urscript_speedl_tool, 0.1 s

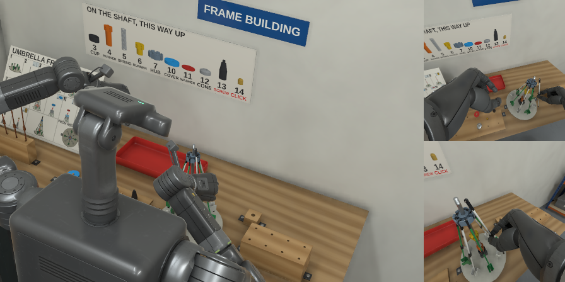R 27 1041 1189, -14 78 60, 97 -1 24, 0, tips 15 37 124, 16 53 126, 7 44 64, -10 42 57, -22 41 52. L -174 867 1265, 47 86 -18, -36 0 -93, 6, tips 15 -32 124, 15 -62 126, 6 -44 74, -10 -40 66, -22 -39 60. Base. Camera 1247, 4 59 80, 100 -6 0

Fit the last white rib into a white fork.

speedl(in_tool([0.008, 0.000, 0.020, 0.01, 0.11, 0.03]), a=5) # right
rq_move(255) # right
set_thumb([0.000, 0.000, 0.000]) # right
set_index([0.000, 0.000, 0.000]) # right
set_middle([0.000, 0.000, 0.000]) # right
set_ring([0.000, 0.000, 0.000]) # right
set_little([0.000, 0.000, 0.000]) # right
speedl(in_tool([0.000, 0.000, 0.000, 0.00, 0.00, 0.00]), a=5) # left
rq_move(240) # left
set_thumb([0.000, 0.000, 0.000]) # left
set_index([0.000, 0.000, 0.000]) # left
set_middle([0.000, 0.000, 0.000]) # left
set_ring([0.000, 0.000, 0.000]) # left
set_little([0.000, 0.000, 0.000]) # left
set_base([0.000, 0.000, 0.00])
